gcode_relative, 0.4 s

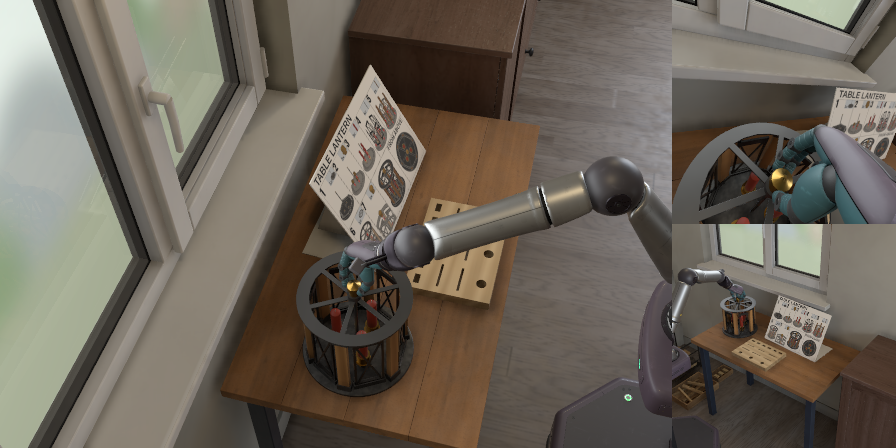R 731 104 239, 17 20 -97, 75 -66 0, 21, tips 10 28 123, 24 62 126, 6 65 125, -10 40 61, -21 40 55. Base. Camera 410 1054 1631, 22 -60 -77, -96 -28 -5

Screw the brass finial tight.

G91 G1 X-0.9 Y-0.6 Z-0.6 A-0.1 B0.3 C-17.4 S4.6
M100 (thumb) 3.8 -0.4 0.2
M100 (middle) -0.1 -2.1 -1.1
M100 (ring) 0.1 1.0 -3.1
M100 (little) -1.1 1.2 -2.9
